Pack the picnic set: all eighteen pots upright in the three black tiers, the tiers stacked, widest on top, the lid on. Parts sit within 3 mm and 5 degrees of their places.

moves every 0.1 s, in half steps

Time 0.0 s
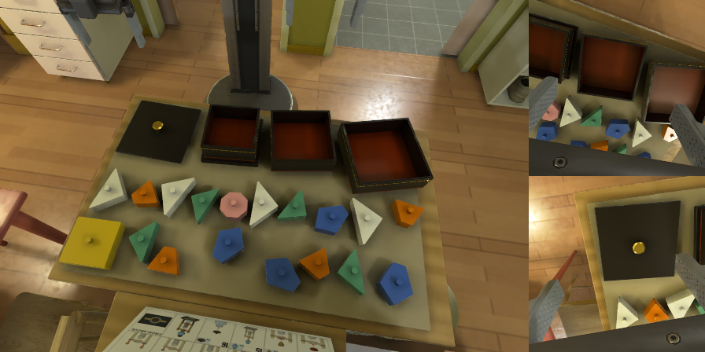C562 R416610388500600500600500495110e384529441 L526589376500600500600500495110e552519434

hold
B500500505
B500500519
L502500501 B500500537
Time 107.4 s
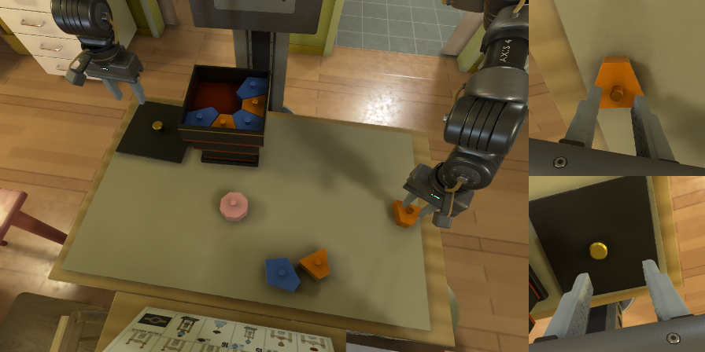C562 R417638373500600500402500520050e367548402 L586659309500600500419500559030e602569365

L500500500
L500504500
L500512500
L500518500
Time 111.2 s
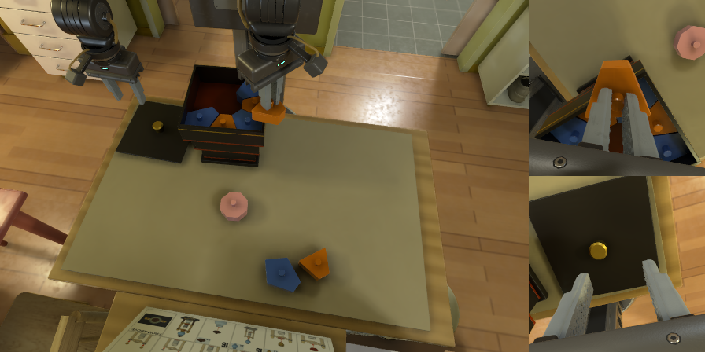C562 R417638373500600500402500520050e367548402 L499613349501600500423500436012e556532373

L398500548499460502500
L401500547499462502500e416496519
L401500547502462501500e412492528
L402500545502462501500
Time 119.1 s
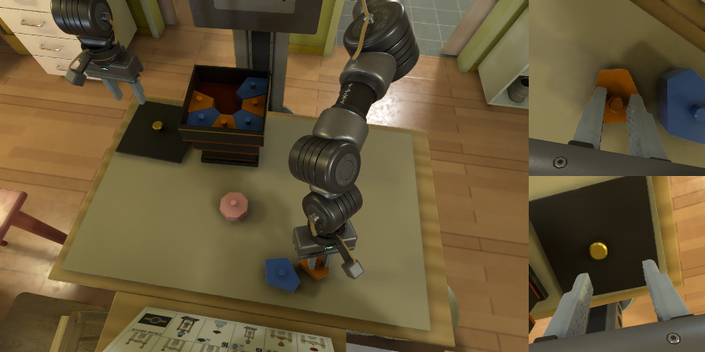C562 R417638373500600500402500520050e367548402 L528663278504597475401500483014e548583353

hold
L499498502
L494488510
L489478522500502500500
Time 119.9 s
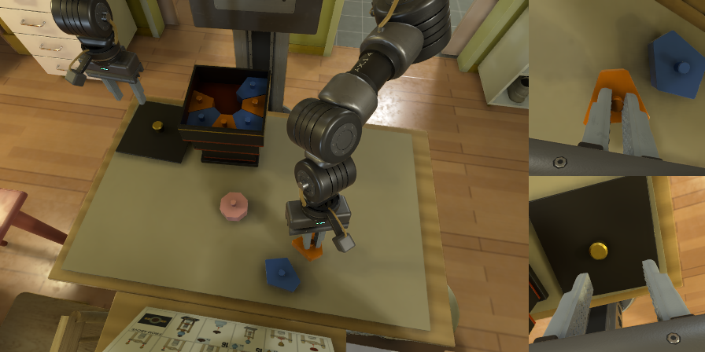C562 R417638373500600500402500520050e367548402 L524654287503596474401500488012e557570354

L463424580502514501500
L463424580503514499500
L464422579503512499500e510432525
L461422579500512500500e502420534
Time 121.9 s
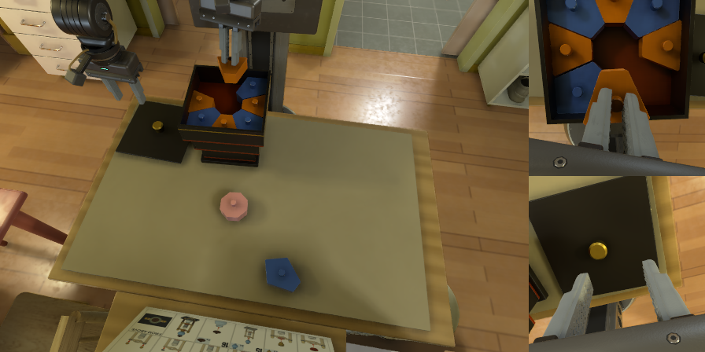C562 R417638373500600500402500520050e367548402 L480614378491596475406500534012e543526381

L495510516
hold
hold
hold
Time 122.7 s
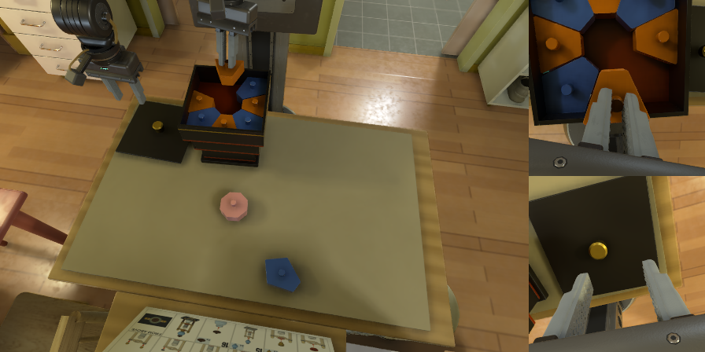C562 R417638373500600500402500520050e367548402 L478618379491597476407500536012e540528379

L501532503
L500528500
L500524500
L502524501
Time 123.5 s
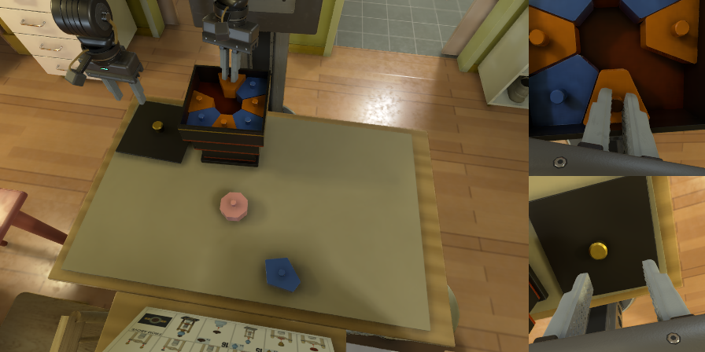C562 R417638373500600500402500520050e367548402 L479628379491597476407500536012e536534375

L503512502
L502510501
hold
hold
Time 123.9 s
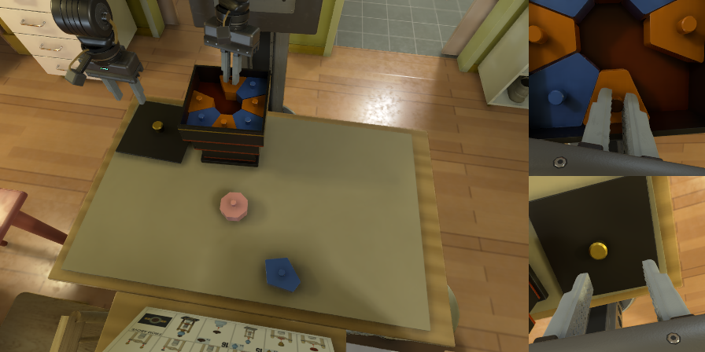C562 R417638373500600500402500520050e367548402 L479630380491597476407500536012e535535375

L500502500500500500510
L500502500500500500506
hold
hold
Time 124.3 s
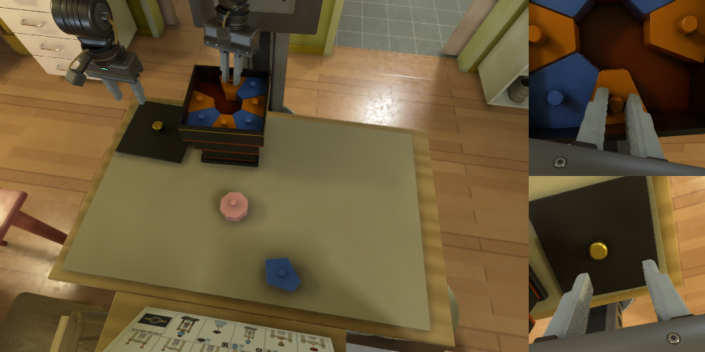C562 R417638373500600500402500520050e367548402 L479630380491597476407500536018e535535375

L502498501
L502486501
L501472498
L498464492
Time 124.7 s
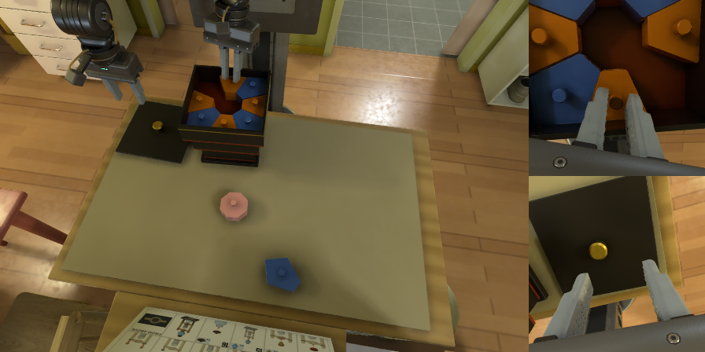C562 R417638373500600500402500520050e367548402 L479627380491597476407500536018e537533376

L498466480
L496472453
L495480427
L493490409
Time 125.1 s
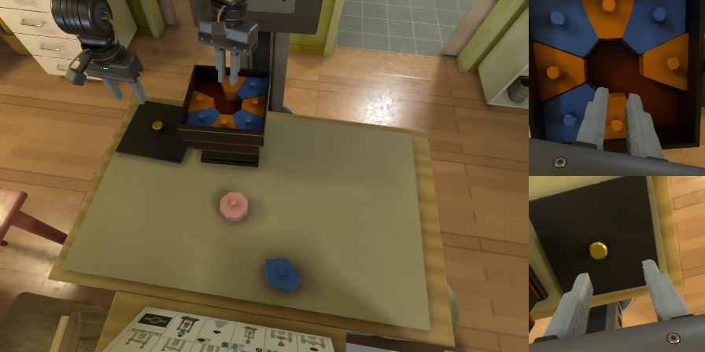C562 R417638373500600500402500520050e367548402 L478622369491597476407500536018e541532375

L492498401
L492502410e504516486
L493504423
L494508445
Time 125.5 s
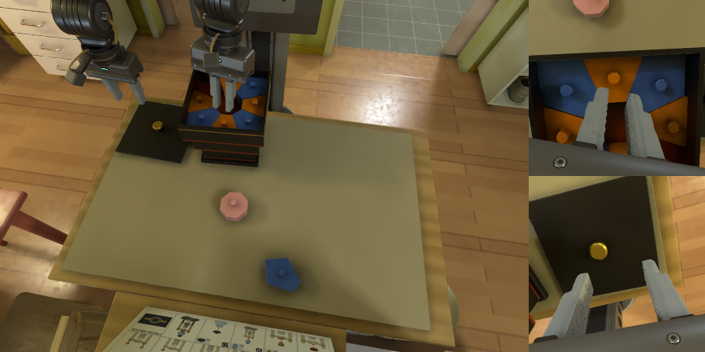C562 R417638373500600500402500520050e367548402 L477622351491597476407500536018e542536372

L496514465
L499518483
L500520493
L501522498
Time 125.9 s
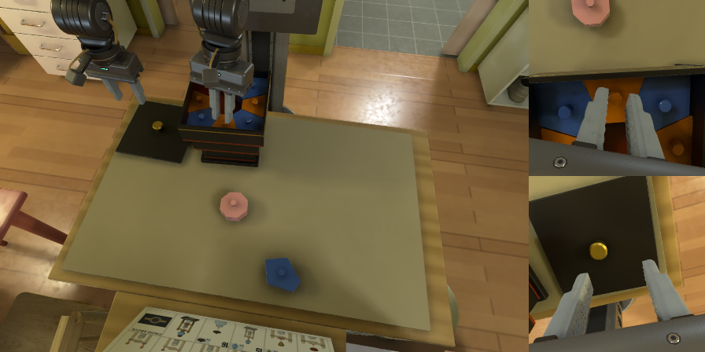C562 R417638373500600500402500520050e367548402 L476626348491597476407500536018e541539370

L500524500
L500522500
L500516500
hold
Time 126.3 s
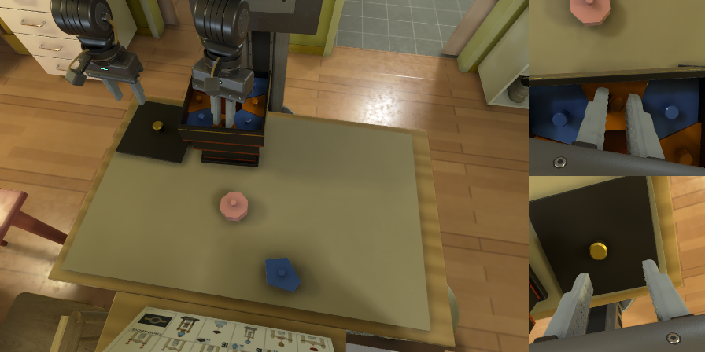C562 R417638373500600500402500520050e367548402 L476630348491597476407500536018e541542368

hold
hold
L500500500500500500491
hold
hold
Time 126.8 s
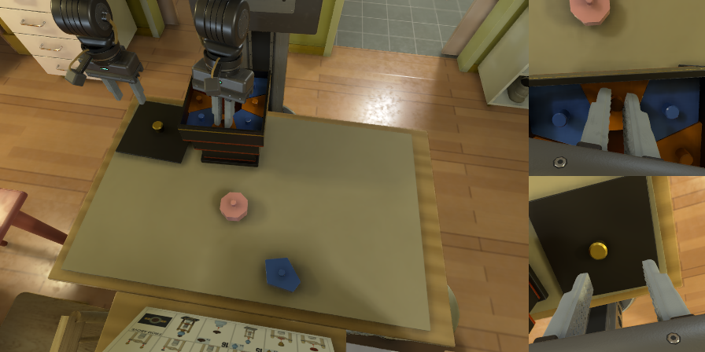C562 R417638373500600500402500520050e367548402 L476630348491597476407500536013e541542368

hold
hold
L500500500500500500497
L500500500500500500497
L500500500500500500497
L500500500500500500505
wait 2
L499500502
L496498502
hold
L496500502
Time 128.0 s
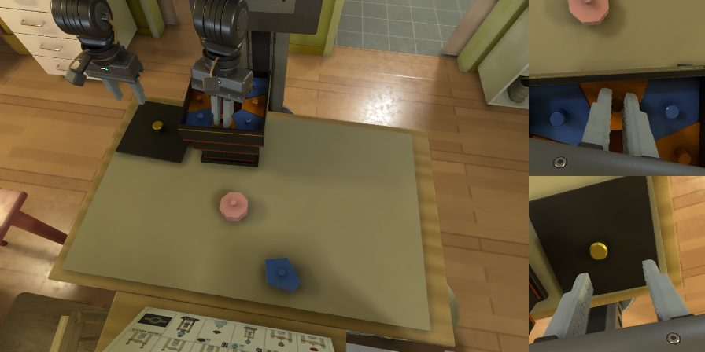C562 R417638373500600500402500520050e367548402 L476630348491597476407500536012e540542369

L496500502
hold
L501500498
L504500498
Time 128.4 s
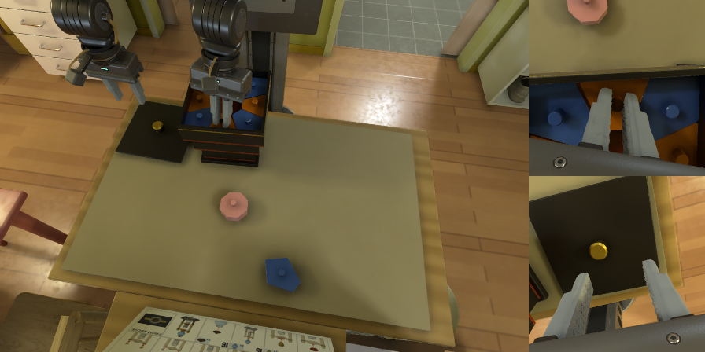C562 R417638373500600500402500520050e367548402 L475630348491597476407500536012e540542369

hold
hold
hold
L500500500500500500510
L500500500500500500506
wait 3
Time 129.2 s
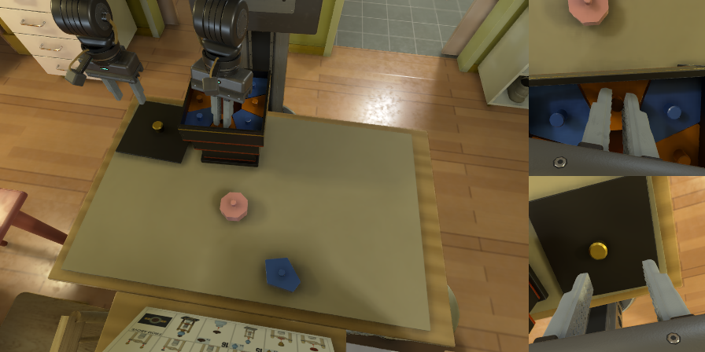C562 R417638373500600500402500520050e367548402 L476630348491597476407500536012e540542368

hold
hold
hold
L500496500
L500480500
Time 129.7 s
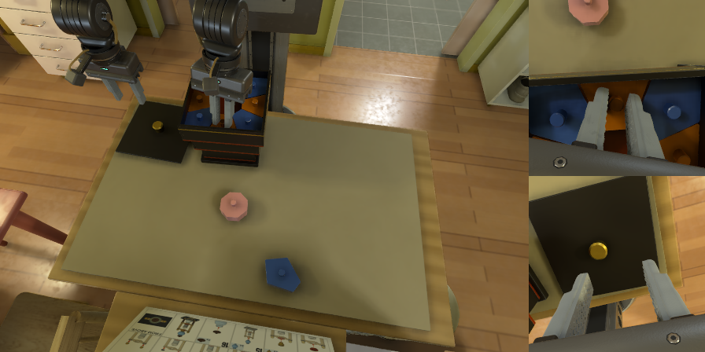C562 R417638373500600500402500520050e367548402 L476629348491597476407500536018e540542368

L500462500
L502440497
L507432488
L516450465
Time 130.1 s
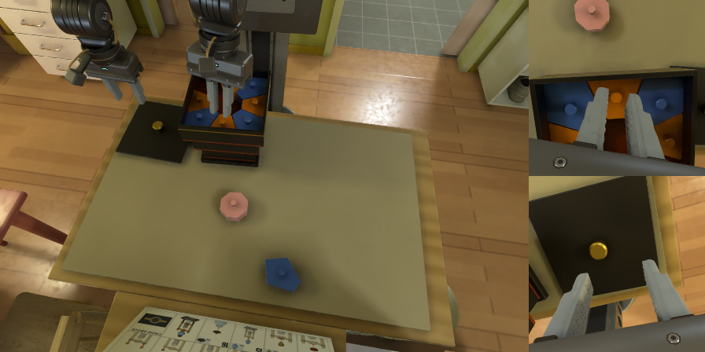C562 R417638373500600500402500520050e367548402 L476618346491597476407500536018e542536372

L527482441499502502512e522494499
L535510416497502501500
L541526403496502502500
L542542401493502503500
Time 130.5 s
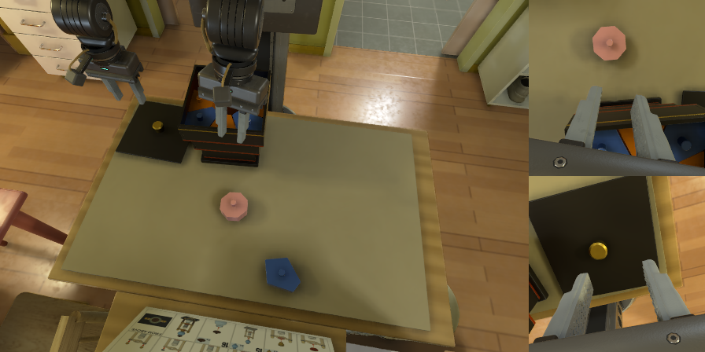C562 R417638373500600500402500520050e367548402 L484620329489596474407500537030e547538370

L540548405493502503500
L540554407492502502500
L540554407492504502500
L540556407493504503500
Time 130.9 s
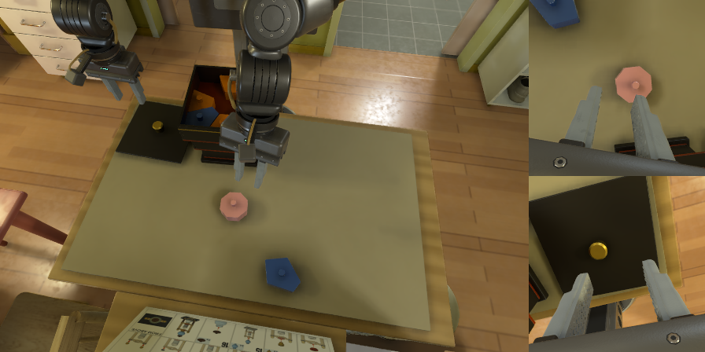C562 R417638373500600500402500520050e367548402 L492631310487595470408500540030e551548363

L539556406493502503500
L539556406492502505500
L539556406491502504500
L540554407492502502500
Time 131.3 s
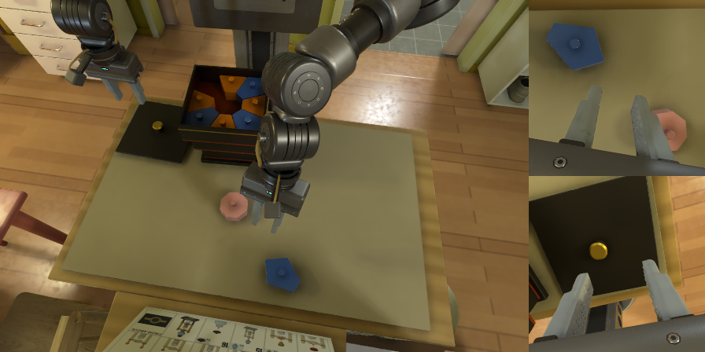C562 R417638373500600500402500520050e367548402 L500643291485593466409500541030e553560358

L536554410493504503500
L534556413493504503500
L531558423
L519552450e478570489
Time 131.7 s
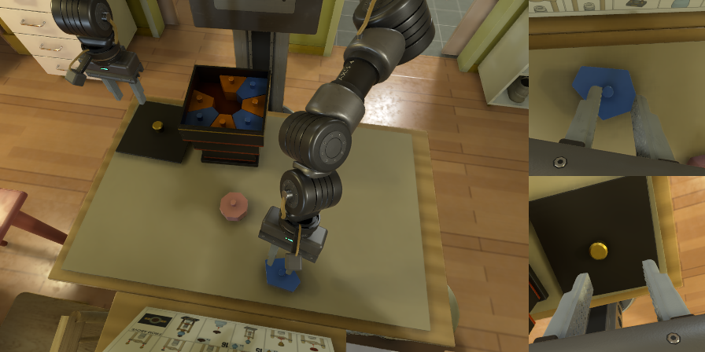C562 R417638373500600500402500520050e367548402 L507653275483592464410500543030e549574354

L506542478e491556492
L501524494e498528496
hold
L497500501
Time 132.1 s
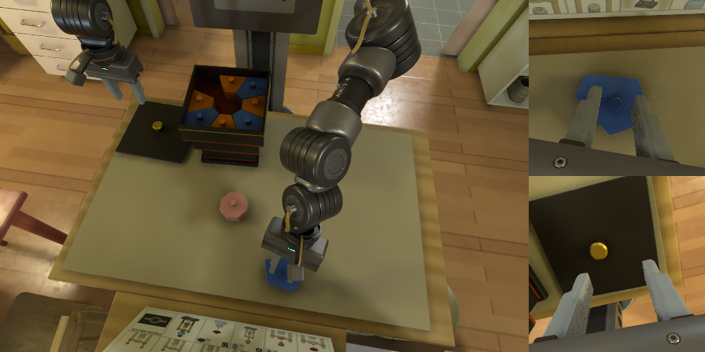C562 R417638373500600500402500520050e367548402 L508658272483591464410500543030e548581353

hold
hold
hold
L502508501
L502518501
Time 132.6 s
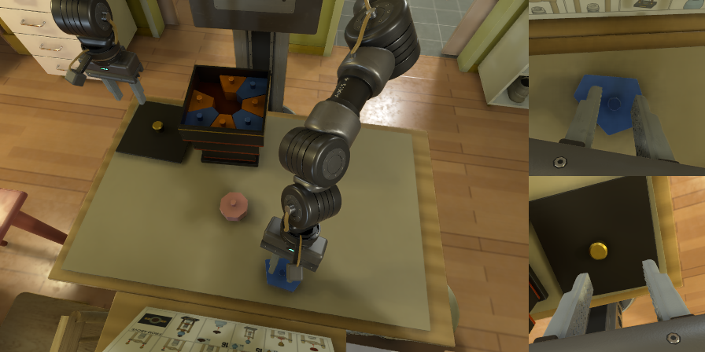C562 R417638373500600500402500520050e367548402 L508659272483591463410500543030e548581353

L500522500
L500518500500498500500
hold
hold
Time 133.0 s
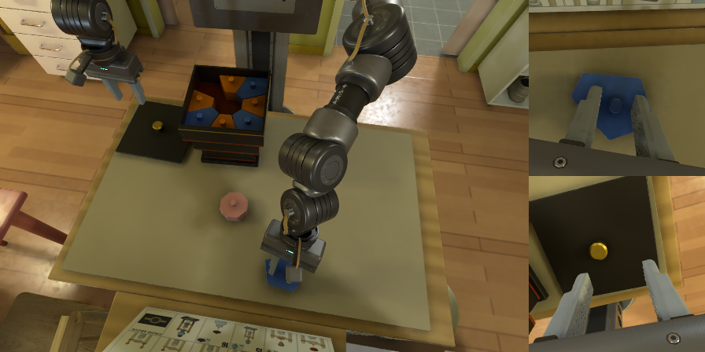C562 R417638373500600500402500520050e367548402 L508662272483592463409500542030e547583353

hold
L500500500499500502479
hold
L500500500500500500500
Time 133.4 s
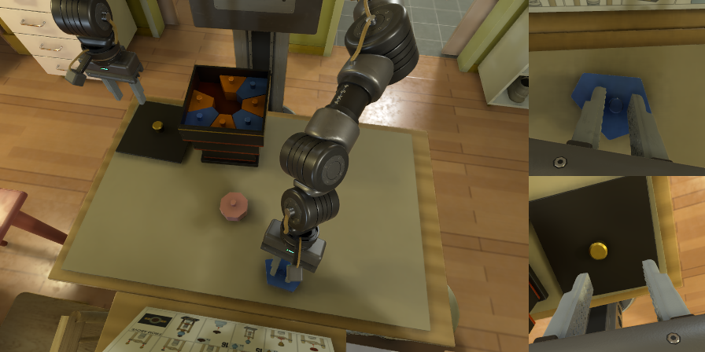C562 R417638373500600500402500520050e367548402 L508662272483591463409500542023e548583353

hold
hold
hold
L499494506500500500497
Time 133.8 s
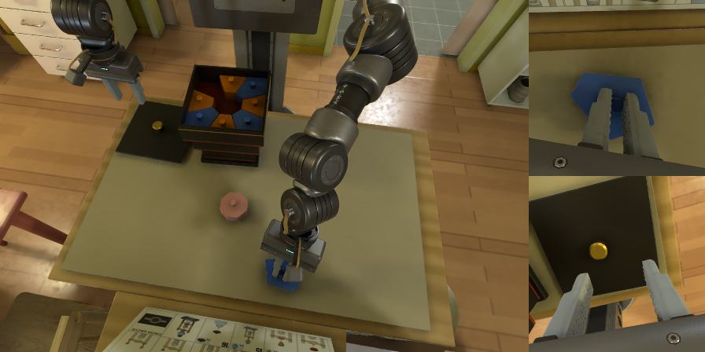C562 R417638373500600500402500520050e367548402 L508662273483591463409500542012e548583353

L495486516500502500497
L488468530500502500505
L482452548500502500500
L475438564500504500500
